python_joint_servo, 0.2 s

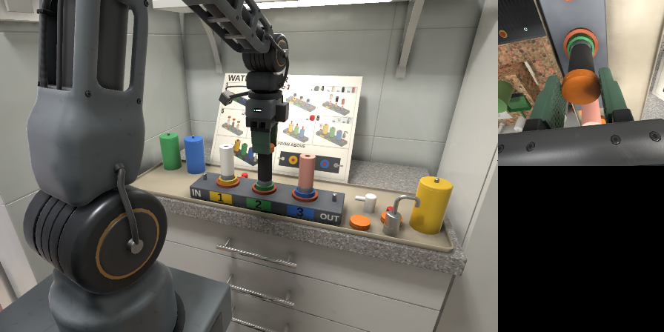R joints 12 7 112 0 60 -102, 439 -77 151, 0 0 -100, 100 0 0, 40. Torso joints 404. Camera -133 -261 364, 85 33 -40, 36 -93 -2
arm.servo_j([0.201, 0.127, 1.960, 0.002, 1.054, -1.774])
arm.gripper.move(0.040)
torso.move(0.404)

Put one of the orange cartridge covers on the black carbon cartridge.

arm.servo_j([0.201, 0.134, 1.970, 0.002, 1.035, -1.774])
arm.gripper.move(0.034)
